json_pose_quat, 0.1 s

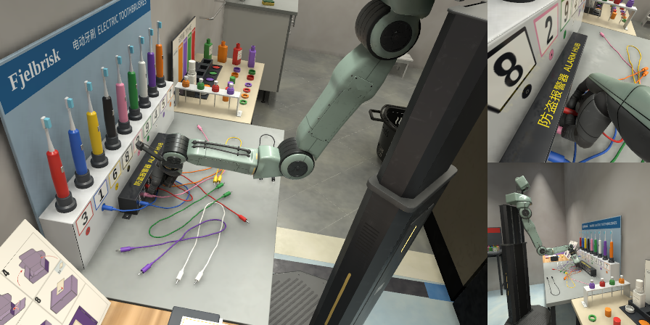R 501 387 19, 13 44 -89, 59 -75 -29, 6, tips 19 38 127, 25 71 130, 8 54 77, -14 51 69. Base. Camera -314 815 844, 55 -58 -60, -66 -75 11
{"arm": {"position": [0.501, 0.387, 0.019], "rotation": [0.198, -0.927, -0.289, -0.131], "gripper": 0.006, "thumb": [0.019, 0.038, 0.127], "index": [0.025, 0.071, 0.130], "middle": [0.008, 0.054, 0.077], "ring": [-0.014, 0.051, 0.069]}, "base": [0.000, 0.000, 0.000]}

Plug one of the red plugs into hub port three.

{"arm": {"position": [0.500, 0.387, 0.018], "rotation": [0.198, -0.928, -0.289, -0.131], "gripper": 0.015, "thumb": [0.022, 0.033, 0.128], "index": [0.023, 0.080, 0.130], "middle": [0.008, 0.053, 0.084], "ring": [-0.014, 0.050, 0.075]}}
